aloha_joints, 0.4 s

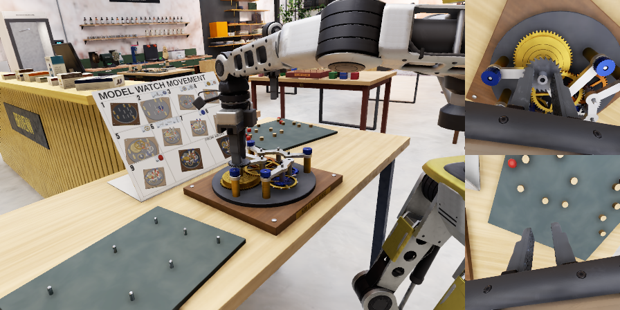R joints 89 89 -78 101 -88 101 -149, 356 -479 167, 0 0 -100, -32 -95 0, 25. L joints 99 -10 -109 52 -71 79 35, 501 -81 100, 0 0 -100, -40 -92 0, 24. Torso joints 424. Base. Camera 506 600 363, 1 -93 -36, -100 1 -7
[1.720, -0.169, -1.899, 0.915, -1.231, 1.386, 0.617, 0.22, 1.550, 1.549, -1.360, 1.757, -1.534, 1.761, -2.608, 0.23, 0.424, 0.000, 0.000, 0.000]

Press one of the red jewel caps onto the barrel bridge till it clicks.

[1.742, -0.160, -1.887, 0.925, -1.223, 1.404, 0.619, 0.22, 1.542, 1.550, -1.351, 1.758, -1.533, 1.760, -2.407, 0.23, 0.424, 0.000, 0.000, 0.000]
